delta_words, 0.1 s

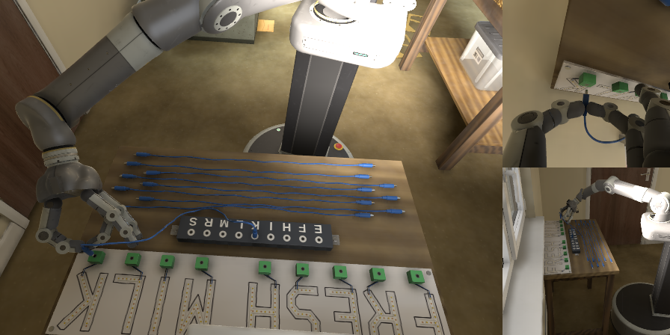R -326 582 207, 25 60 -76, 94 2 33, 2, tips 0 -15 160, 30 91 178, 0 11 162, -30 91 178. Base. Camera 645, 1 82 58, 100 -2 0

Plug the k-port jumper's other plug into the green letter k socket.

R left 1 down 6 away 1 tipaway 0 close 2t500513491i500502499m500479486r500502499 B500500500
